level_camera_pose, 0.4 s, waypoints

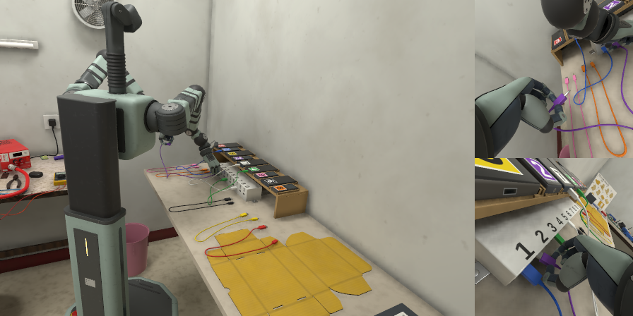R -60 624 1470, 17 98 11, 53 0 -85, 5, tips 12 26 91, 15 50 92, 6 37 53, -8 36 47. L -326 505 1545, 16 98 -12, -61 0 -79, 3, tips 16 -27 90, 16 -48 92, 6 -38 53, -8 -36 47. Base. Camera 647, 3 33 94, 100 -8 0
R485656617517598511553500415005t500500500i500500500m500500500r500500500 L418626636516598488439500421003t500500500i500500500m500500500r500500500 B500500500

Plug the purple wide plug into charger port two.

R484656617518598511551500414000t505516492i503484489r500499501 L418626636516598488439500421000t501493497i501507496
